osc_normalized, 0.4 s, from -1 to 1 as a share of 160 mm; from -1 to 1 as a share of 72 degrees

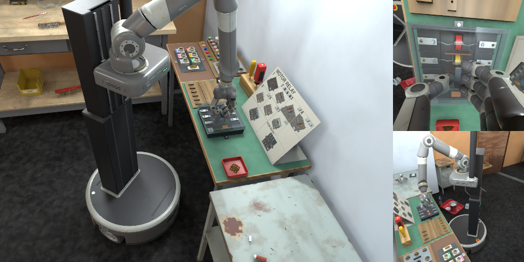R 396 289 85, 4 4 -100, 74 66 5, 9, tips 0 -18 174, 30 13 178, 0 14 178, -30 12 178. Base. Camera 702 -803 1081, -26 65 -72, 89 45 9

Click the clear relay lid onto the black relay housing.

[0.001, 0.001, 0.098, 0.000, 0.000, 0.000, 0.46, 0.000, -0.139, 0.006, 0.000, 0.130, 0.002, 0.000, 0.123, 0.001, 0.000, 0.149, 0.002, 0.000, 0.000, 0.000]
